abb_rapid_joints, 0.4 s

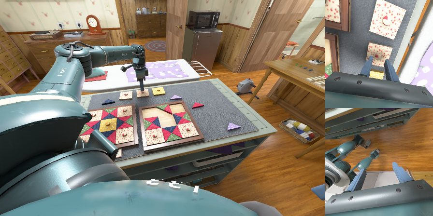R joints 110 52 -102 113 -64 88 4, 374 -184 175, -19 13 -97, 81 -55 -23, 75. L joints 96 61 -110 57 -80 80 -45, 507 539 61, -1 0 -100, 63 77 0, 33. Torso joints 397. Base. Head 38 43. Camera 94 52 470, 57 46 -68, 62 -78 0
T_ROB_R: MoveAbsJ [110.2,51.9,-102.2,113.3,-64.0,87.6,3.7], vmax, fine, tool0;
T_ROB_R: g_MoveTo 75.2;
T_ROB_L: MoveAbsJ [95.7,61.1,-109.9,57.0,-79.6,79.5,-44.8], vmax, fine, tool0;
T_ROB_L: g_MoveTo 33.2;
Set_torso [397.3];
Set_base [0.0,0.0,0.0];
Set_head [38.5,43.0];

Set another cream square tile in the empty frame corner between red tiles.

T_ROB_L: MoveAbsJ [95.3,61.2,-109.9,57.4,-79.7,78.9,-44.5], vmax, fine, tool0;
